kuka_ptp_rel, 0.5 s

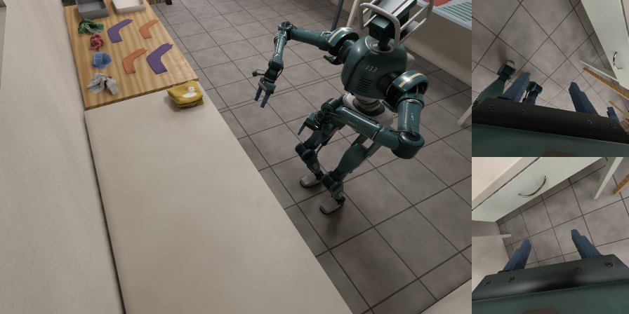R joints 78 68 -88 120 -116 61 -111, 476 -254 899, 45 15 -88, -14 -96 -24, 80. L joints 91 45 -91 115 88 -76 -77, 429 112 944, 13 -21 -97, 51 -82 25, 78. Torso joints 367. Base. Camera 1133 765 1879, -29 -57 -77, -90 44 1

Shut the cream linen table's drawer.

END
